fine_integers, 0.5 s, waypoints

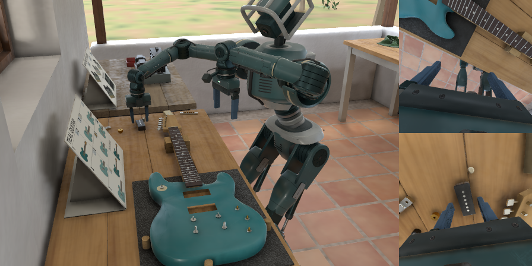R 529 -361 41, 0 1 -100, -99 16 0, 55. L 378 176 245, 0 0 -100, 0 -100 0, 110. Base. Camera 1015 1279 745, -40 -82 -42, -90 44 -2
52903,-36120,4077,-20274,23875,134,5504,37785,17626,24538,31404,32,6,11000,0,0,0

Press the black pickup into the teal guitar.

52898,-36141,2830,-20285,23849,132,1504,37769,17611,24515,31409,25,1,11000,-11,0,0
